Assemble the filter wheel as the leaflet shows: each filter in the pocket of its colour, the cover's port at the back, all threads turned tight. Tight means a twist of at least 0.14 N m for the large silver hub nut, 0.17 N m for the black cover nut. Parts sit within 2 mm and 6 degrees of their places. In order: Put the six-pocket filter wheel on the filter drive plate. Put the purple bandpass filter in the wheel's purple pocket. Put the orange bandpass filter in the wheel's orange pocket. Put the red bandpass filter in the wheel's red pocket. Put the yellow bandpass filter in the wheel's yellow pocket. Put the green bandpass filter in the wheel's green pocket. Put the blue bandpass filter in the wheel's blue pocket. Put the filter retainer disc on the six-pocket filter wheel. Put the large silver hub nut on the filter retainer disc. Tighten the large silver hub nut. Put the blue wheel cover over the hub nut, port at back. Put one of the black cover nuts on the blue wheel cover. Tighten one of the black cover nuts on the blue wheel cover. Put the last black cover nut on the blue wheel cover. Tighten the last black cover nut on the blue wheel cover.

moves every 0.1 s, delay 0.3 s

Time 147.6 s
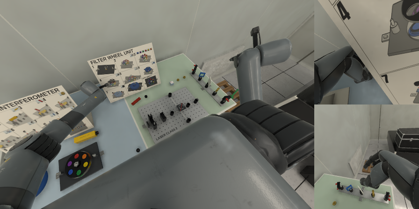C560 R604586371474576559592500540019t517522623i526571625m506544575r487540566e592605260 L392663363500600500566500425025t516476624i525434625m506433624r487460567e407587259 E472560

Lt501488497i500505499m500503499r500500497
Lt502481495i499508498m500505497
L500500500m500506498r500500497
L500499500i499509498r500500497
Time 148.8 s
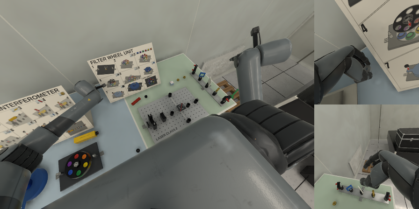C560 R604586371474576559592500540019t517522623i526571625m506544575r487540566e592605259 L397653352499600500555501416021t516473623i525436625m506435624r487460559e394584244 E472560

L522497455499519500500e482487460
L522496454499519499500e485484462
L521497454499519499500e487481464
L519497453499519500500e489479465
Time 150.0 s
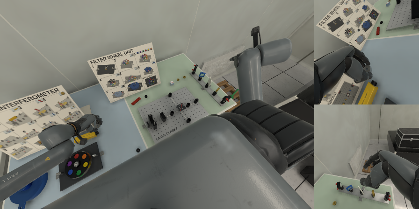C560 R604586371474576559592500540019t517522623i526571625m506544575r487540566e593605260 L413647292500600500473500404021t516473623i525436625m506435624r487458557e378554197 E472560

L489498473499511500500
L490499475499510499500
L490498477499509500500
L490498478499509500500
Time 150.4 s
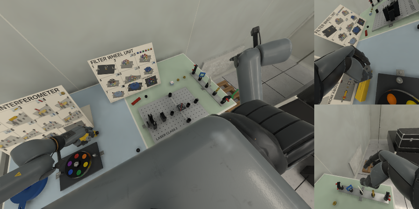C560 R604586371474576559592500540019t517522623i526571625m506544575r487540566e592605260 L407645277499600500453500411021t516473623i525436625m506435624r487458557e380538191 E472560

L491498478499509500500
L493498479500509500500
L491498476499510500500
L486497467499513499500
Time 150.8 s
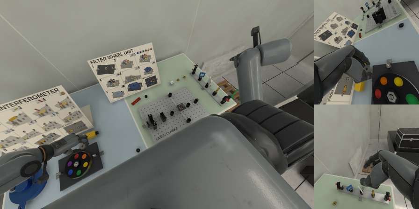C560 R604586371474576559592500540019t517522623i526571625m506544575r487540566e592605259 L403644267499600500442500418021t516473623i525436625m506435624r487458557e382530189 E472560

L484498462499515499500
L488505471500512499500
L493511484500507500500
L496509494
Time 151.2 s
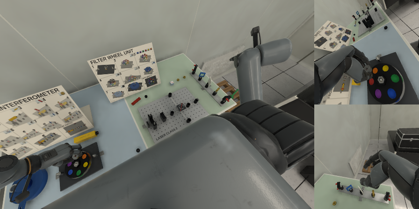C560 R604586371474576559592500540019t517522623i526571625m506544575r487540566e592605259 L398643253500600500428500430021t516473623i525436625m506435624r487458557e385526184 E472560

hold
L500500500499500500500
hold
hold
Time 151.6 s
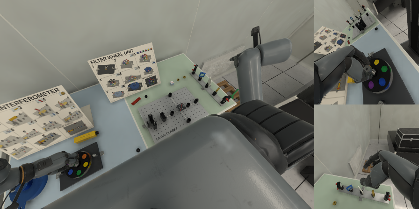C560 R604586371474576559592500540019t517522623i526571625m506544575r487540566e593605259 L397646249500600501424500435021t516473623i525436625m506435624r487458557e385527184 E472560

L500505498
L500510498
L500511499
L500508500
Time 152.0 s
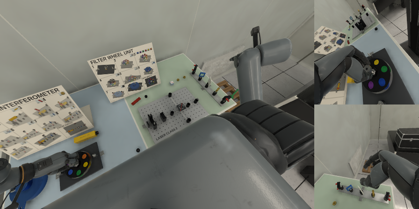C560 R604586371474576559592500540019t517522623i526571625m506544575r487540566e592605260 L397647249500600500424500435021t516473623i525436625m506435624r487458557e384527185 E472560

L500504499
hold
hold
hold
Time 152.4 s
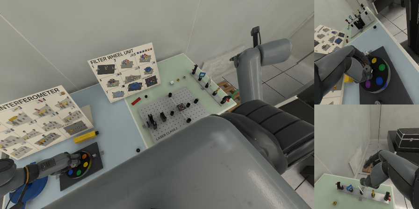C560 R604586371474576559592500540019t517522623i526571625m506544575r487540566e593605260 L397650248500600500424500435021t516474623i525436624m506435624r487458557e383529187 E472560

L500501500500521500500
L499500499500542500500t502485496i499507498r500499499
L498500499499551500500t502486497
L498500500499551500500m500505498
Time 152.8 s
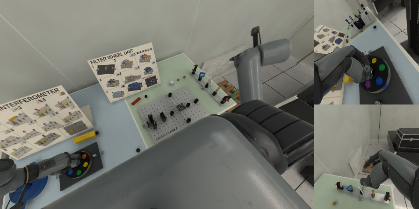C560 R604586371474576559592500540019t517522623i526571625m506544575r487540566e592605260 L396650249500600500417500445021t516474623i525436624m506435624r487458557e382530188 E472560

L499500500499551501500
L499500500500551501500t501487497e492512529
L498500500499550501500
L498500500499547501500
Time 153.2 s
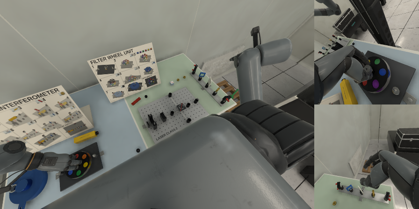C560 R604586371474577559592500540019t517522623i526571625m506544575r487540566e593605259 L396650248500600500402500518022t517474624i525436624m506435624r486457556e378537198 E472560

L499500500499529501500i500507498
L499500500500510500500t501488497
hold
hold
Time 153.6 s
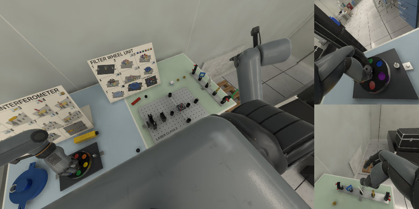C560 R604586371474577559592500540019t517522623i526571625m506544575r487540566e592605259 L395650248500600500431500573022t516474624i525436624m506435624r486457556e376541207 E472560

L499500499500522501500
L499500499500545501500
L499500500499553501500e499506518
L499500500499553501500t503486497
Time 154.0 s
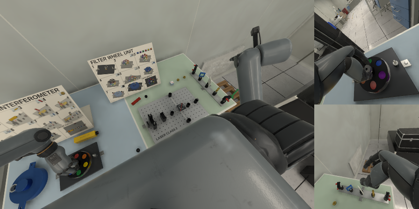C560 R604586371474576559592500540019t517522623i526571625m506544575r487540566e592605260 L395650248500600500443500582022t516474624i525436624m506435624r486457556e376541209 E472560

L499500500500553501500
L499500500500550500500
L499500500500531500500
L499500499500510501500
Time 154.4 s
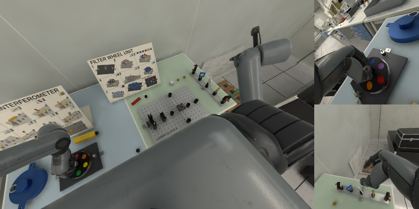C560 R604586371474577559592500540019t517522623i526571625m506544575r487540566e592605259 L395650248500600500520500598022t516474624i525436624m506435624r486457556e375544213 E472560

hold
hold
L499500499500500500500t501489498i500504499m500503499
L499500499500502500500t500496500i500501500m500501500
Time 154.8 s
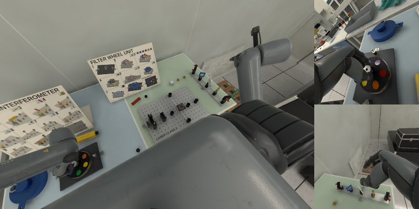C560 R604586371474576559592500540019t517522623i526571625m506544575r487540566e592605259 L395650249500600500547500588022t517475624i525436624m506436624r486457556e375545213 E472560

Lt500501500i500499500m500499500
Lt500501500i500499500
L500501500500498500500t500501500i500498500m500498500
L501502500500493500500t500502500i500497500m500497500
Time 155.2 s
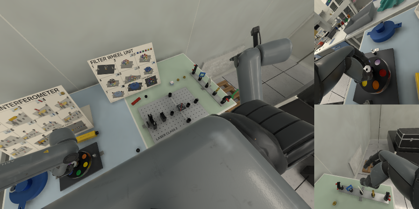C560 R604586371474576559592500540019t517522623i526571625m506544575r487540566e592605260 L395650249500600500549500587024t517476624i525436624m506435624r486457556e375545213 E472560

L501502499500476500500t500504499i501494500m500494500r500501502
L501501499501458499500t500503499r500501505e501496501
L500500500501450499500t500501499i500496500r500501505
L500499501500448499500t500499500m500499501r500501505
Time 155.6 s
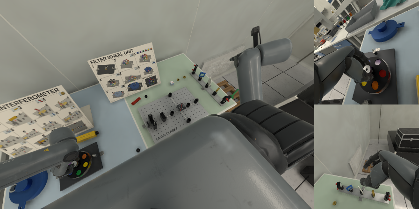C560 R604586371474576559592500540019t517522623i526571625m506544575r487540566e592605260 L395651249499600500534500594030t516479624i525432624m506432624r486457556e375545214 E472560

L500499499500448499500i500499500r500501505
L500499499500448499500r500501505
L500500499500448499500
L500500499501448499500e504488478
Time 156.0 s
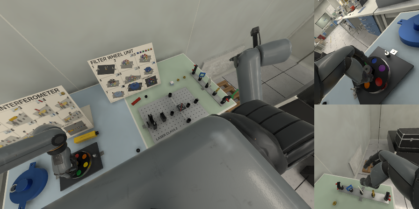C560 R604586371474577559592500540019t517522623i526571625m506544575r487540566e592605259 L395651248499600500459500591034t517479623i526429624m506428625r487459563e376543210 E472560

L500500499501448500500
L500499500500451500500
L500499500500469499500
hold
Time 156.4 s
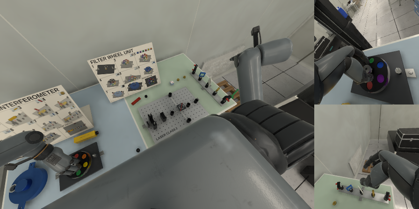C560 R604585371474576559592500540019t517522623i526571625m506544575r487540566e593604260 L396650248499600500407499536034t517479624i526428624m506428625r487459566e377537201 E472560

hold
hold
L500500500500501500500t500495500i500504500m500505500
L500500500500503500500
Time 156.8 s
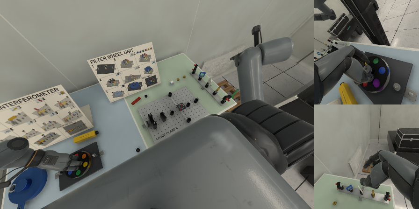C560 R604585371474576559592500540019t517522623i526571625m506544575r487540566e593604260 L396650248500600500400500510034t517479624i526428624m506428625r487459566e378536198 E472560

L500500500500504500500t500495500i500504500m500506500
L500500500500503500500t500495500i500504500
L500500500500503500500t500498499i500501500m500502499
L500500500500503500500t501491498i500503499m500505498r500500498
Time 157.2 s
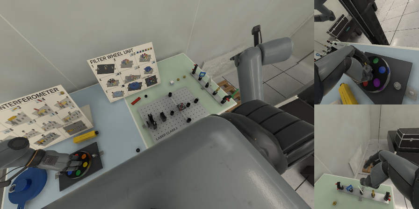C560 R604585371474576559592500540019t517522623i526571625m506544575r487540566e593604260 L396650248500600500401500513026t517474624i525432624m506433625r487459566e378536198 E472560

L500500500500504500500t501485495i500506498m500508496r500500497
L500500500500507500500t501485496m500508497
L500500500500522500500t501485496i500506499m500509497r500500497
L500500500500538500500r500500497e495507521
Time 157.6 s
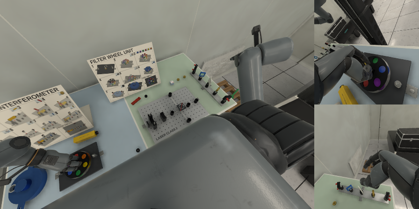C560 R604585371474576559592500540019t517522623i526571625m506544575r487540566e593604260 L396650248500600500402500518021t517472623i525434624m506434625r487459565e378537199 E472560

L500500501500546501500t501485496i500506499m500510497
L500500501500548501500t501483495i500506498r500500497
L500500500500548501500t501483495i499507498m500510496
L500500500499548501500r500499497
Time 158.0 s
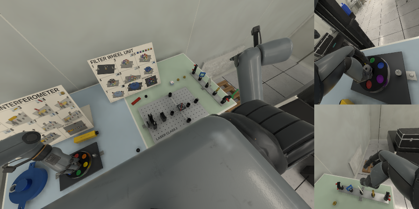C560 R604586371474577559592500540019t517522623i526571625m506544575r487540566e593605259 L395651248500600500422500562020t517471623i525435624m506434625r487459561e376540206 E472560

L500500500499548501500t501484495i500506498e499504515
L500500500500548500500
L500500500500548500500t500485496i500505499m500508497r500499499
L501500500500544501500r500499499
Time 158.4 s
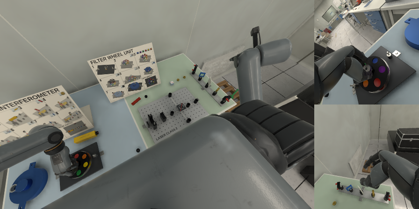C560 R604586371474576559592500540019t517522623i526571625m506544575r487540566e592605259 L395651249500600500483500599020t517472623i525436624m506434624r487459558e375544213 E472560

L501500500500528501500
hold
L500500499t500489497i500504499m500507498
Lt500492498i500502499m500505498
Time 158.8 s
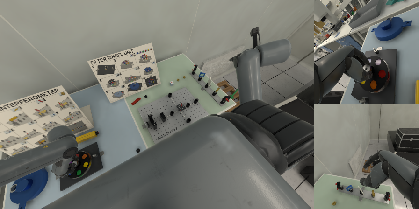C560 R604586371474576559592500540019t517522623i526571625m506544575r487540566e592605259 L395651249500600500542500591020t517472623i525435624m506434624r486457557e375546214 E472560

hold
hold
Lt500491498
L500500498t500489497m500506498
Li500503499
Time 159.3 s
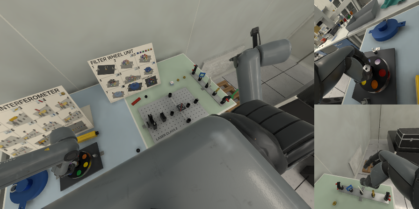C560 R604586371474576559592500540019t517522623i526571625m506544575r487540566e592605259 L395651249500600500543500590021t517472623i525435624m506434624r486457557e375546214 E472560

Lt500488497
Lt500486496i500504499m500507497
Lt500483495i500506499m500509497
L500500498500501500500t500491498i500503500m500504499
L500500499500502500500t500501500i500499500m500500501
L500500499499502500500m500499500
Lt500502500i500498500m500498500
L500500499500500500500t500501500i500497500m500497499
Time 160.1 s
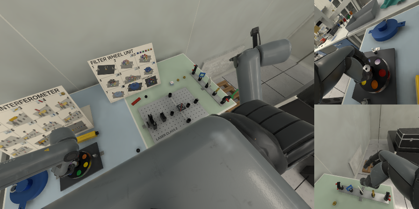C560 R604586371474576559592500540019t517522623i526571625m506544575r487540566e592605259 L395651249500600500544500590022t517473623i525435624m506434625r486457557e375545213 E472560

L500500499500498500500t500502500i500496500m500497500
L500500499500486500500t500503500i500498500m500497500
L500500499501467500500
Re501500500 L499500500501454500500e500494498
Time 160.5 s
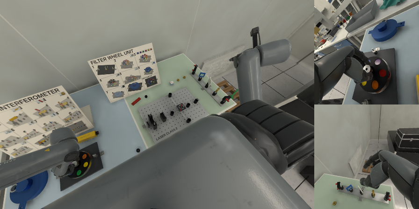C560 R604586371474576559592500540019t517522623i526571625m506544575r487540566e592605259 L395651249500600500544500590028t517476624i525432624m506431624r486457557e375546214 E472560

L499500500500449499500i500498500m500498500r500501504
L500499500500448499500r500501505
L500499499500448499500i500497501r500501505
L500500499500449499500r500501505
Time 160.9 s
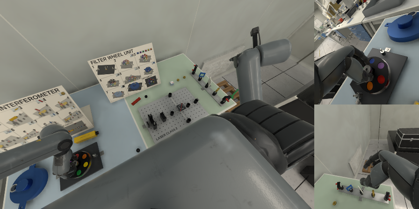C560 R604586371474576559592500540019t517522623i526571625m506544575r487540566e592604259 L395651248499600500493500600031t517478623i525432624m506430625r486457557e375544213 E472560

L500500500501449500500r500501505
L500499500501448500500e504488479
L500499499501448499500
L499499500501460499500
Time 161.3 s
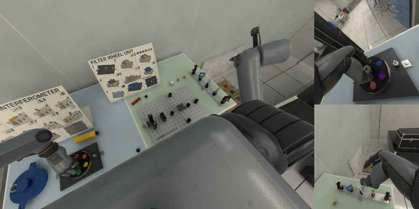C560 R604586371474576559592500540019t517522623i526571625m506544575r487540566e593604259 L396651248499600500419500558034t517478623i526428625m506428625r487459564e376541205 E472560

L499500500500480499500
L499500500500495500500
hold
hold
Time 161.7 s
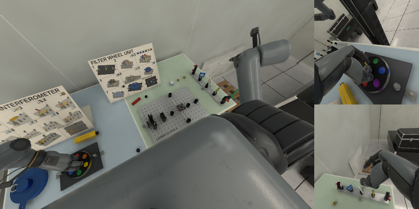C560 R604586371474576559592500540019t517522623i526571625m506544575r487540566e592605259 L396652248500600500400500506034t517478623i526428625m506428625r487460566e378537198 E472560

L501500501500502500500t500495500i499506500m500505500
L501500501500503500500
L500500500500503500500i499506500m500505500
L500500500500503500500t500496500m500504500
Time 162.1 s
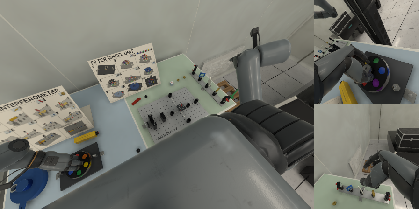C560 R604587371474576559592500540019t517522623i526571625m506544575r487540566e592605259 L396652248500600500400500507032t517478623i526429625m506429625r487460566e378537197 E472560

L500500501500504500500t500496499i500503499m500502499
L500500500500504500500t501487496i499508497m500506497r500500498
L500500500500503500500t502479493i499512496m500510496r500500497
L500500500500506500500i499511497
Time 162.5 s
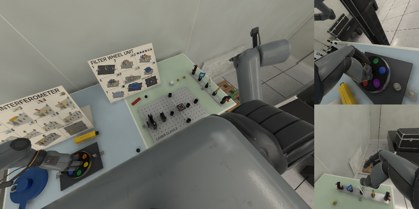C560 R604587371474576559592500540019t517522623i526571625m506544575r487540566e592605259 L396652248500600500401500512024t517474624i525434625m506433625r487460566e378537198 E472560

L500499500500524500500t501487497i499508498m500507498r500500497
L500499500500542500500r500500497
L500500501500550500500t501487497e496509524
Re500502502 L500500501500551501500t501485496r500500497
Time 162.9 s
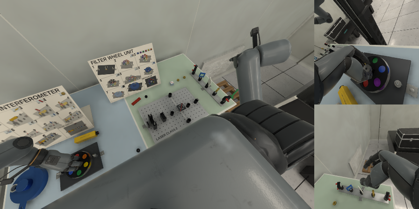C560 R604586371474576559592500540019t517522623i526571625m506544575r487540566e593605259 L396652248500600500405500530021t517472623i525436624m506434624r487460563e377539201 E472560

L500499501499551501500t501484496
L500500501499552501500r500499497
L501500500500552501500t500486496
L501500500500552501500t500487496r500499498
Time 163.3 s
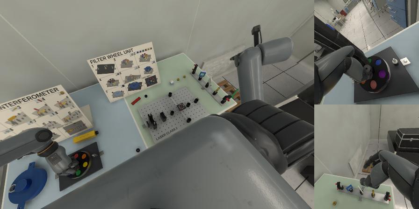C560 R604586371474576559592500540019t517522623i526571625m506544575r487540566e592605259 L395651248500600500452500588021t518472623i525436624m506434624r487459559e376542211 E472560

L501500500500551501500i500507498r500499499
L501500500500547500500t500488497m500506498r500499499
L501500500500530500500r500499499
L501499499500511501500
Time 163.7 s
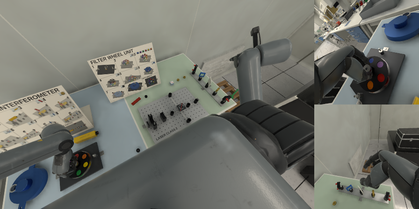C560 R604586371474577559592500540019t517522623i526571625m506544575r487540566e592605259 L395651249500600500527500596021t517472623i525436624m506434624r487458557e375545214 E472560

hold
L501500500t500491498i500504499m500504498
hold
Lt500494499i500503500m500503499
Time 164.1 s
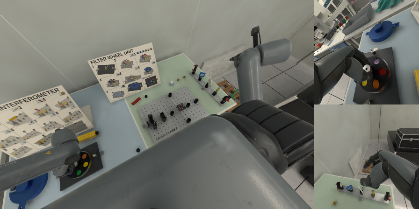C560 R604586371474576559592500540019t517522623i526571625m506544575r487540566e593605259 L396651249500600500552500585021t517473623i525436624m506434624r486457556e376545214 E472560

L501500499500502500500t500498500i500501500m500501500
L501500499500503500500t500501500i500500499m500500501
Lt500501500i500499500m500499500
Lt500502500i500499500m500498500
L500500500500499500500t500502500i500498500m500497500
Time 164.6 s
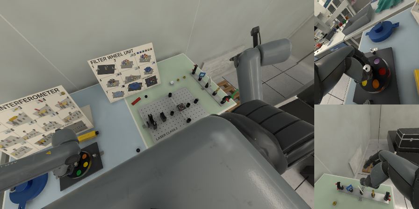C560 R604586371474576559592500540019t517522623i526571625m506544575r487540566e593605259 L396651249499600500553500585023t517473624i525435625m506433625r486457556e376546214 E472560

L500500500500494500500t500504500i500496500m500496500
L500500500500475499500
L499500500500455499500t500502500i500496500r500501502
L499499500500446500500r500501505
